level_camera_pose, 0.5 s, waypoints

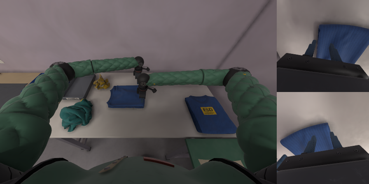R 33 616 458, -1 100 0, -12 0 -99, 46. L 1 612 667, 0 100 1, -11 1 -99, 44. Base. Head 0 49. Camera 723, 0 76 65, 100 0 0
R508654364499600500488500401046 L500653417500600501489501401044 B500500500 E500500

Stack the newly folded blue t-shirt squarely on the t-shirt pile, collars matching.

R510658364499600500436499423046 L507659417499600500436500423044
